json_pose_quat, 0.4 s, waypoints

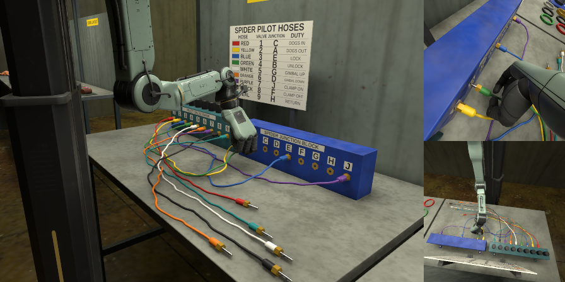R 436 196 54, 3 38 -92, 36 -87 -34, 3, tips 22 40 129, 24 71 131, 8 52 84, -13 49 75. Base. Camera 69 -822 415, 24 93 -29, 97 -25 0
{"arm": {"position": [0.436, 0.196, 0.054], "rotation": [0.187, -0.965, -0.177, -0.052], "gripper": 0.003, "thumb": [0.022, 0.040, 0.129], "index": [0.024, 0.071, 0.131], "middle": [0.008, 0.052, 0.084], "ring": [-0.013, 0.049, 0.075]}, "base": [0.000, 0.000, 0.000]}

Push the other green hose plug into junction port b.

{"arm": {"position": [0.435, 0.197, 0.052], "rotation": [0.187, -0.965, -0.178, -0.051], "gripper": 0.000, "thumb": [0.022, 0.046, 0.129], "index": [0.024, 0.070, 0.131], "middle": [0.007, 0.052, 0.090], "ring": [-0.014, 0.048, 0.080]}}
